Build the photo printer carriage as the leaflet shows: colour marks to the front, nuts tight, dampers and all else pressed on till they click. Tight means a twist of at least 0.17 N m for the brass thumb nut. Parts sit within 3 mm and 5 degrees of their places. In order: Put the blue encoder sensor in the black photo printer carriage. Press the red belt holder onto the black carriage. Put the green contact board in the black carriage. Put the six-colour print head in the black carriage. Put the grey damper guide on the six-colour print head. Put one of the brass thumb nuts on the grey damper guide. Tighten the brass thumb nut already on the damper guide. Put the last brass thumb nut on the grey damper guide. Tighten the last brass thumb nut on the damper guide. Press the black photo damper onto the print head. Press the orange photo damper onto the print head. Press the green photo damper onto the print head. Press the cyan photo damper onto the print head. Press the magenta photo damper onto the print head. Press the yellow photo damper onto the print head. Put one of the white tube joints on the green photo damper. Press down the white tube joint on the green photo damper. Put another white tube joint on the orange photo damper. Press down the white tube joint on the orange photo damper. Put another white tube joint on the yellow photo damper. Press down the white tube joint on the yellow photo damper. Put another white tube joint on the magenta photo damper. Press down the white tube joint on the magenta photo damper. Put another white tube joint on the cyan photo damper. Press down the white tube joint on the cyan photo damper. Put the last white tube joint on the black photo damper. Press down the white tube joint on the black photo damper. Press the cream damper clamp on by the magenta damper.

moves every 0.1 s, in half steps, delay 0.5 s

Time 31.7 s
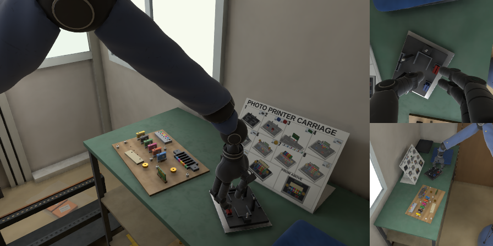C528 R537659424506599510421511440031t500472677i515526678m485526678e457503366

R490508498506456500500e518524511
R492518498504476500500
R494512500502490500500
hold
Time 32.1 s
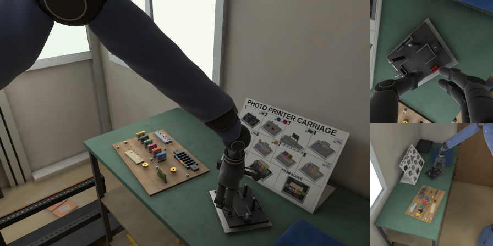C528 R535660423501598519458517411031t500472677i515526678m485526678e455500366

hold
hold
hold
R498508498510502496500
